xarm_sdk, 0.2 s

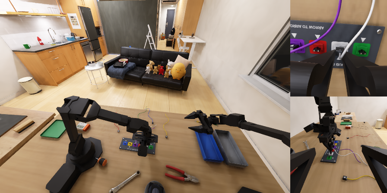R 338 -122 194, -30 94 -15, 95 31 2, 66. L 210 109 37, 0 0 -100, 15 -99 0, 9. Camera -78 25 681, 75 22 -62, 29 -96 0
right.set_servo_cartesian([338.1, -121.8, 194.3, 173.5, -81.2, 114.3])
right.set_gripper_position(850)
left.set_servo_cartesian([210.4, 109.3, 37.1, 179.7, -0.1, 8.5])
left.set_gripper_position(122)

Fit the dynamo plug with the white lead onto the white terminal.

right.set_servo_cartesian([337.8, -121.6, 194.5, 173.3, -81.2, 114.4])
left.set_servo_cartesian([210.2, 109.1, 41.5, 179.6, -0.1, 8.6])
left.set_gripper_position(581)
